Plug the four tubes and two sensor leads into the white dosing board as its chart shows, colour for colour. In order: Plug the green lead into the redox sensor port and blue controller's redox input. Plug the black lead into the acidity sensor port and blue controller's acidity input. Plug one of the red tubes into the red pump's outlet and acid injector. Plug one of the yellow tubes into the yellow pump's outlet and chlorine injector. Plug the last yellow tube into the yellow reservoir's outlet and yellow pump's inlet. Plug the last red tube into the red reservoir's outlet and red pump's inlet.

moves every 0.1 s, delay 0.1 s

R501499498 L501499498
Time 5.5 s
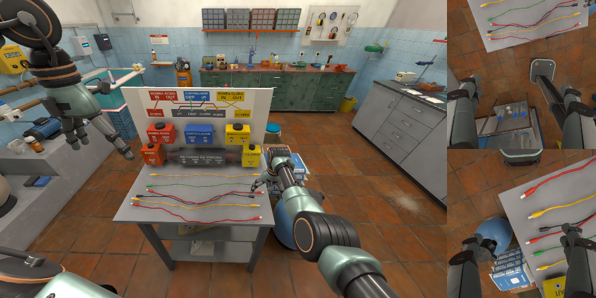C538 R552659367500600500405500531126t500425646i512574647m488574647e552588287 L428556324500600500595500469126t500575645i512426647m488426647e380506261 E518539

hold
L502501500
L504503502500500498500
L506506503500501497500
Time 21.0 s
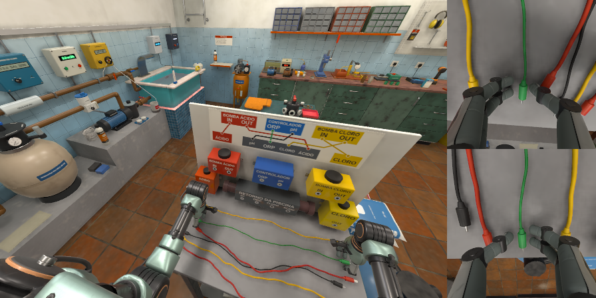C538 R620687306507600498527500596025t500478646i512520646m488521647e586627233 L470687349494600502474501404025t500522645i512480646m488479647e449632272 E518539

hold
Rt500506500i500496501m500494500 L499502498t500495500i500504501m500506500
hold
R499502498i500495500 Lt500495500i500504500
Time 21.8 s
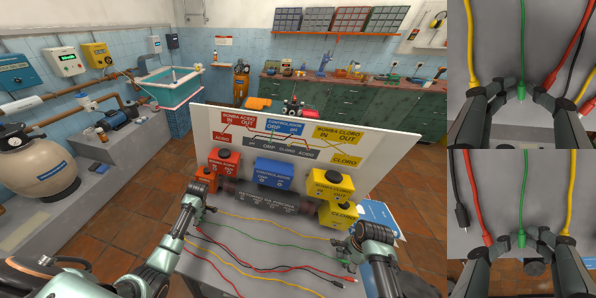C538 R620687306507600499527499596013t500485646i512516647m488514647e586627233 L470687349494600503474501403014t500515645i512483646m488486647e449632272 E518539

Ri500495500 Lt500501500i500505500
Rt500502499i500499499m500496498 Li500505500
Rt500516494i500492497m500487496 Li500504500
Rt500529485i500483492m500478490 Li500504500
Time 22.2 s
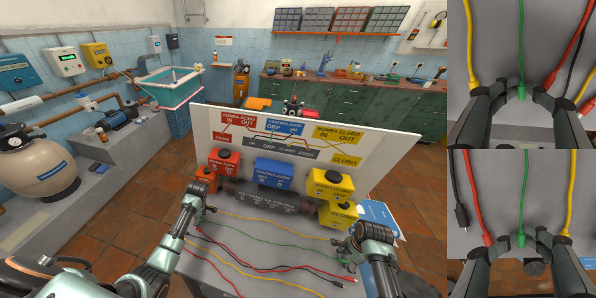C538 R620687307507600499527499596010t500485646i512512646m488513647e586627234 L470687349494600502474501403011t500515645i512488646m488487647e449632272 E518539

R499501497t500535478i500475487m500471485 L499502497t500494498i500503499m500505499
R499496497 L499497496t500481491i500513494m500515494
R499490496 L498491495t500470482i500522488m500524488
R499482496 L498482496t500467479i500525486m500527486
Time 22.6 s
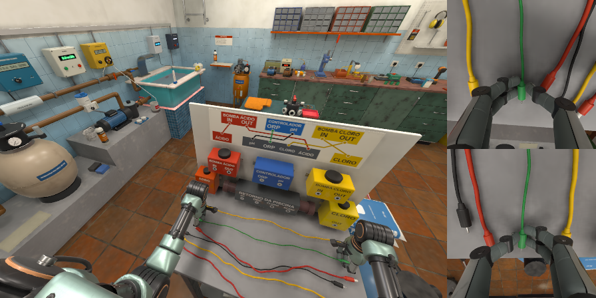C538 R620687306507600498527500596005t500490644i512512646m488513647e586627233 L470687349494600502474500403009t500514645i512490646m488487647e449632272 E518539

R498478494t500531480 L498478495t500469480m500526486
R498481495 L498481495t500470481
R499487496 L499487497
R499492498 L499492499
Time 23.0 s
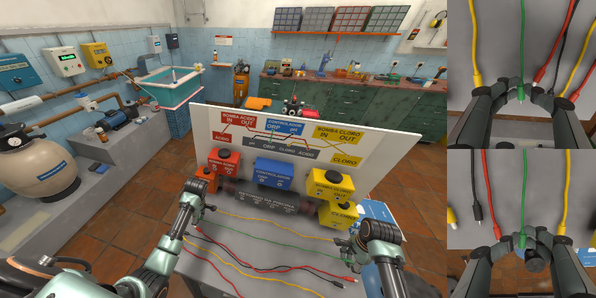C538 R619679304507600498527500596005t500490644i512511646m488513647e587627231 L469679347493600502474500404005t500511644i512491646m488488646e449632270 E518539

R499497499
hold
hold
hold
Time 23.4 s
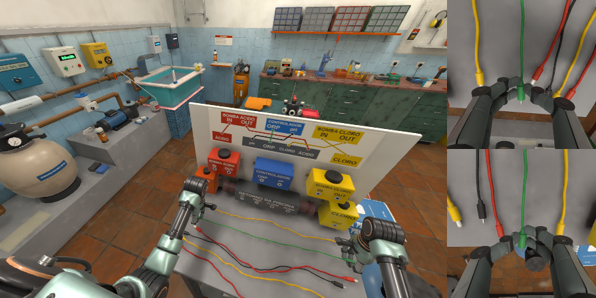C538 R619677304507600498527500596005t500490644i512511646m488513647e587627230 L469677346493600502474500404005t500511644i512491646m488488646e449632271 E518539

hold
L499500499
L498500499
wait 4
E492503
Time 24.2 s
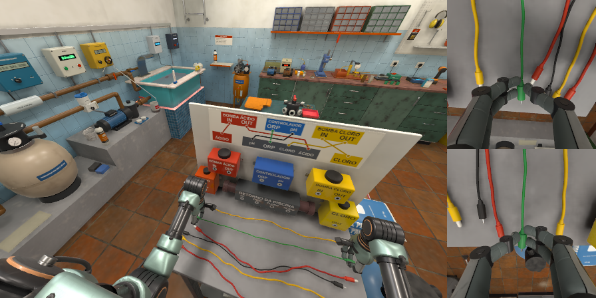C538 R619677304507600498527500596005t500490644i512511646m488513647e587627230 L469677346493600502474500404005t500511644i512491646m488488646e448632271 E518539

E470511
E444521
E429527
E437524
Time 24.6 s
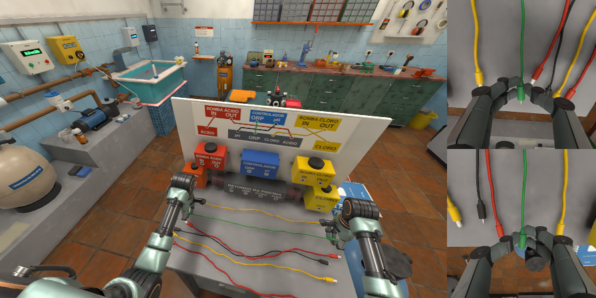C540 R611677315507600499518500598005t500490644i512511646m488513647e587626239 L458677343493600501483500401005t500511644i512491646m488488646e445631266 E513541

hold
hold
hold
hold
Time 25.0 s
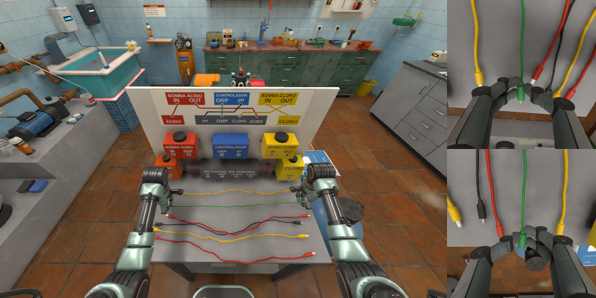C545 R590675338507600500496500600005t500490644i512511646m488513647e583624259 L435675333493600499505500400005t500511644i512491646m488488646e438630255 E500546

hold
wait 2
R495496500502497500500 L502498500502503500500
R489493501505494499500 L505497502504506500500
R481490501507490499500 L508497503506510500500
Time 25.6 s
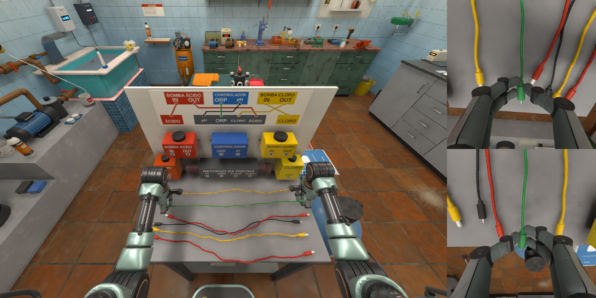C545 R590675339507600500495500600005t500490644i512511646m488513647e583624259 L434675333493600500505500400005t500511644i512491646m488488646e438630254 E500546

R475487501509487499500 L511496503507513499500
R472486502510485500500 L512496504508514499500
R472486502510485501500 L512495504508514498500
R472485503510485501500 L513496504508515498500
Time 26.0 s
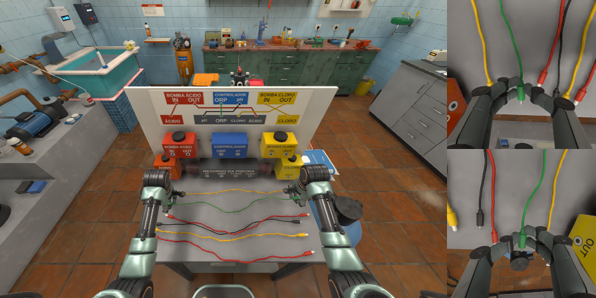C545 R580670340507599515477487596005t500490644i512511646m488513647e577628253 L439674335495599511486510402005t500511644i512491646m488488646e442630250 E500546

R471485503511484502500 L513496505509516497500
R472486502511484503500 L512497505508516497500
R471485502511484503500 L512496505508516496500
R471485502510485503500 L512497505508515496500
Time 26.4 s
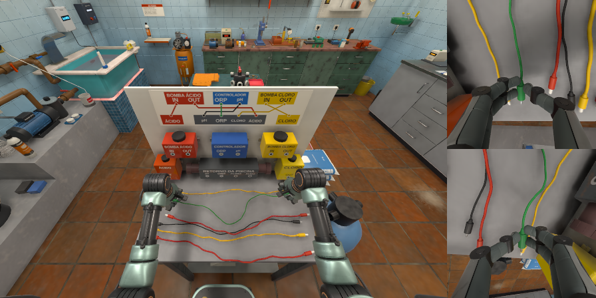C545 R568664342499595530456472585005t500490644i512511646m488513647e571630248 L444672338502597523465522409005t500511644i512491646m488488646e444631246 E500546

R472485502510485504500 L511497505508515496500
R471486502510484506500 L512498505507515495500
R472485503509485506500 L512498504507515494500
R472485502509485506500 L512499505507516494500
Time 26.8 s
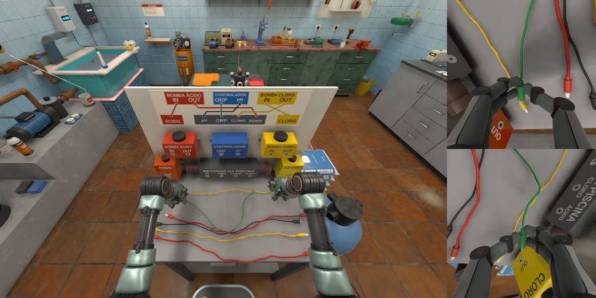C545 R556658344485589542441458568005t500490644i512511646m488513647e567631243 L450671341514594532448535422005t500511644i512491646m488488646e442631244 E500546

R472485502509485507500 L512499505507516494500
R472485502508485508500 L512499505506515494500
R472485503507484508500 L512499505506515494500
R472485503507484509500 L512500506505515493500
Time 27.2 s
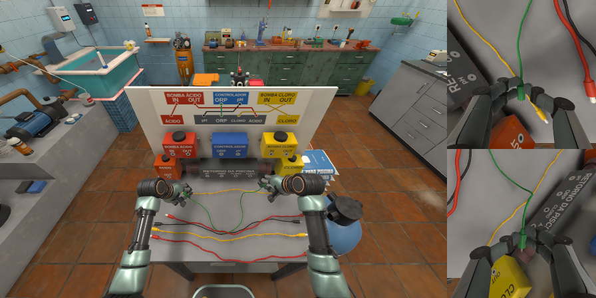C545 R543652345467581548433444548005t500490644i512511646m488513647e565631242 L456671343530589535435546440005t500511644i512491646m488488646e438631244 E500546

R472485503507484509500 L513500506505515493500
R471485504506485510500 L515500506505515493500
R471485504506485510500 L517500506505516493500
R472485505505485511500 L520500507505516492500
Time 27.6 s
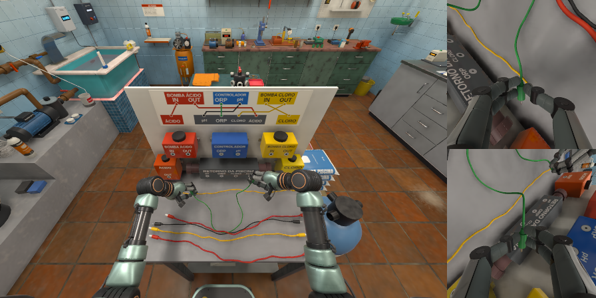C545 R530645347446571545432431526005t500490644i512511646m488513647e564631246 L462671346546582533429557459005t500511644i512491646m488488646e435631247 E500546

R472486506504485511500 L522500507504516493500
R471485507503484511500 L527500507504516493500
R471485507503484511500 L530500507504516493500
R471485508502485511500 L534500508504515493500
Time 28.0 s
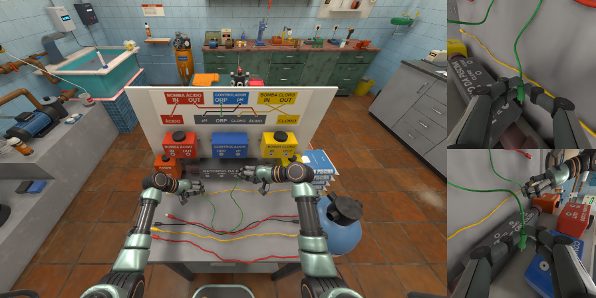C545 R517639350427558535440420507005t500490644i512511646m488513647e561630254 L472672349562575525428566480005t500511644i512491646m488488646e436629255 E500546

R471486509501485511500 L537500510503515493500
R472486512500486511500 L538500512503515494500
R474487515500487510500 L536500515503514495500
R482490515500491507500 L525500515502509496500
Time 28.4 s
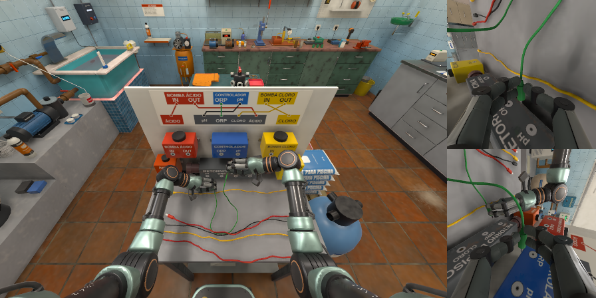C545 R505633354412545518454411494005t500490644i512511646m488513647e556626266 L487672354573567513433574499005t500511644i512491646m488488646e443625267 E500546

R489493514500494505500 L514499513501505498500
R495496507 L505499506
hold
R500499498
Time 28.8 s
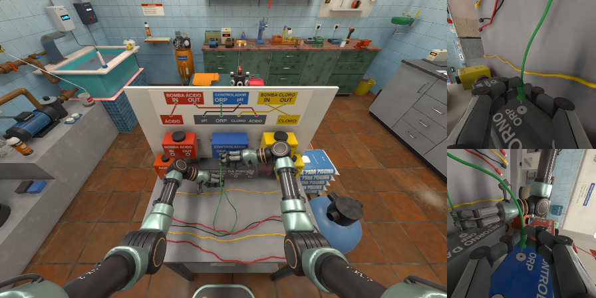C545 R499630359408537508462408490005t500490644i512511646m488513647e554621275 L495672359577564507436576507005t500511644i512491646m488488646e446620275 E500546

hold
hold
hold
hold
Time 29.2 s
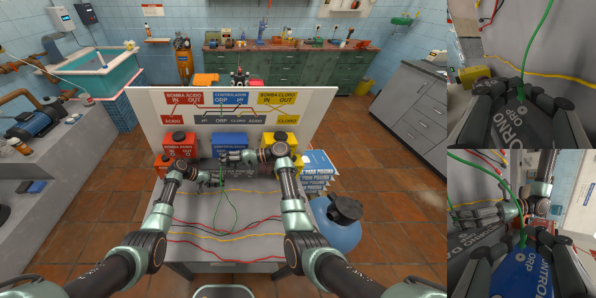C545 R499630359408537509462408490005t500490644i512511646m488513647e554621275 L495672359576564508436576507005t500511644i512491646m488488646e446620276 E500546

hold
R500499502 L499499503
R500500506499499499500 L499499506
R500500508 L499499508
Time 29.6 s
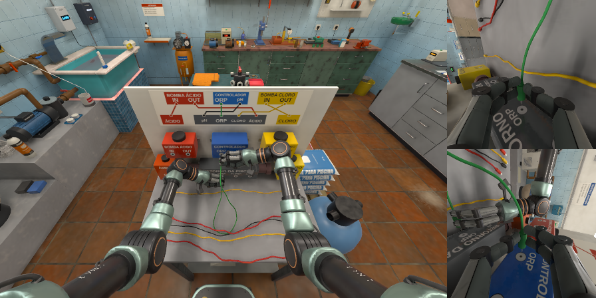C545 R499630360408538509462408490005t500490644i512511646m488513647e554621276 L495672360576564508436576507005t500511644i512491646m488488646e446620277 E500546

R500500507 L500500508
R500500506 L500499506
R500499505 L499498505
R501498505 L498498505
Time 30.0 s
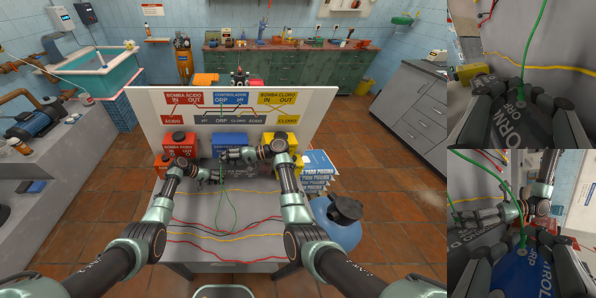C545 R499631363408538507461408490005t500490644i512511646m488513647e554618279 L495673363576564507436576507004t500511644i512491646m488488646e446617280 E500546

R501499506 L498498506
hold
L499498502
hold
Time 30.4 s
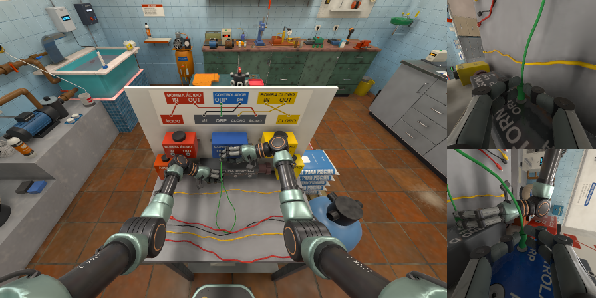C545 R499631365408538507461408490005t500490644i512511646m488513647e554617282 L494672365577564507436576507005t500511644i512491646m488488646e446616284 E500546

hold
hold
R500499504 L499498504
R500499507 L499498507
R500499510 L499498509
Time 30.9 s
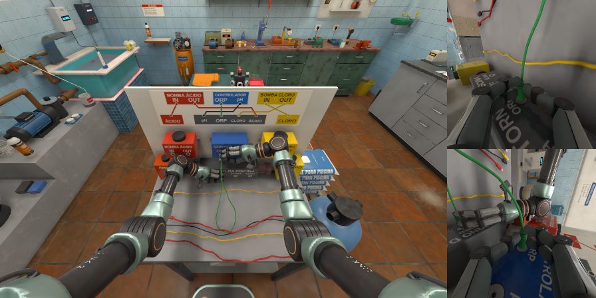C545 R499631366408538507461408490005t500490644i512511646m488513647e554617283 L494672365577564507436576507005t500511644i512491646m488488646e445615284 E500546

R500499510 L499499509
R500499510 L499498509
R500500511 L499499510
hold
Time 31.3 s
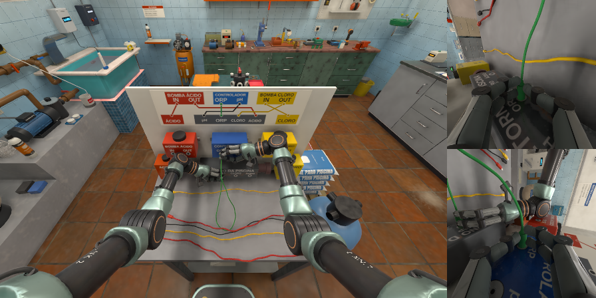C545 R499631369408538506461408490005t500490644i512512646m488513647e555615287 L494672369577564507436576507005t500511644i512491646m488488646e445612290 E500546

hold
hold
L499499509
R500500508 L499499507
R500500505501502500500 L499499504
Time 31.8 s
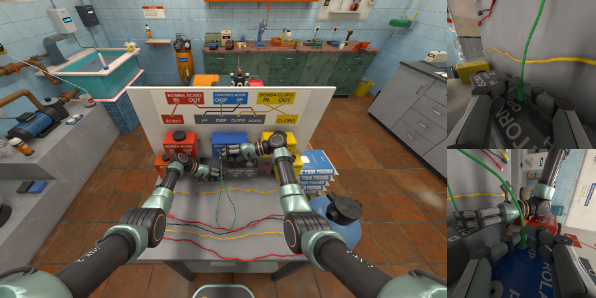C545 R499631370408538506461408490005t500490644i512512646m488513647e555614288 L494672369576564507436576507005t500511644i512491646m488488646e445612291 E500546

R500500502 L500499502
R500500500 L500499499
R500500499 L500499499
R500499498 L500499498
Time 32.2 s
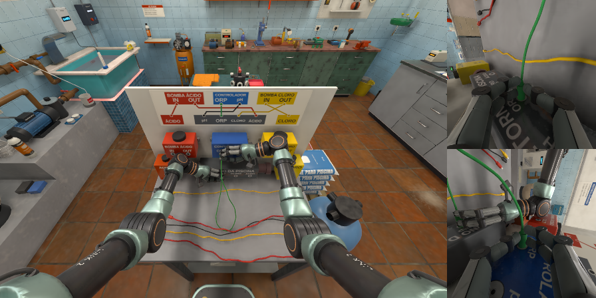C545 R499631367408538508461408490005t500491644i512512646m488513647e555616284 L494672367576564507436576507005t500511644i512491646m488488646e445614286 E500546

hold
hold
hold
Rt500527483i500477489m500473486 Lt500474484i500522489m500524488
